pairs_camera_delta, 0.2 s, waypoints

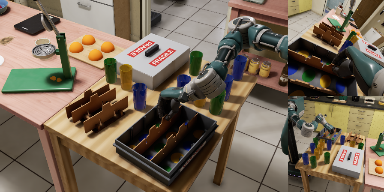R 72 68 1101, -21 80 56, -72 -52 46, 3, tips 12 35 124, 23 53 125, 7 54 126, -9 41 57, -21 38 54. Camera 832, 0 -77 -63

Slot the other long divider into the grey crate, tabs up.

position x=+0 y=-5 z=-4 rotation rx=+0.0 ry=+0.0 rz=+0.1 grip=+23 thumb thumb_x=+2 thumb_y=-13 thumb_z=+0 index index_x=+1 index_y=+14 index_z=+0 middle middle_x=-1 middle_y=+14 middle_z=-1 ring ring_x=+0 ring_y=-1 ring_z=+4 little little_x=+0 little_y=+0 little_z=+3
